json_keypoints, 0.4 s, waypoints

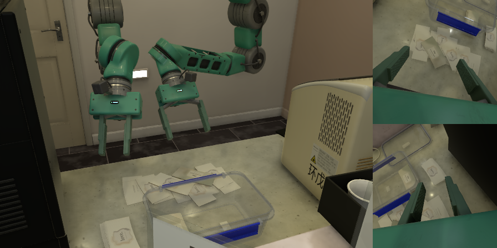R 571 87 155, 65 21 -73, 32 -95 0, 42. L 346 189 119, 51 46 -73, 67 -74 0, 104. Base. Camera 1074 404 510, -86 -26 -44, -29 96 0
{"right": {"points": [493.1, 61.0, 243.1, 560.6, 116.0, 155.1, 580.4, 57.5, 155.3]}, "left": {"points": [285.0, 134.7, 206.4, 387.5, 143.6, 118.9, 304.1, 235.3, 118.4]}, "base": [0.0, 0.0, 0.000]}

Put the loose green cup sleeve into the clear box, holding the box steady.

{"right": {"points": [492.4, 61.6, 242.9, 559.8, 117.0, 154.9, 579.6, 58.5, 154.9]}, "left": {"points": [284.9, 135.7, 206.6, 387.0, 145.3, 118.7, 303.0, 236.5, 118.6]}, "base": [75.5, -49.4, 0.184]}
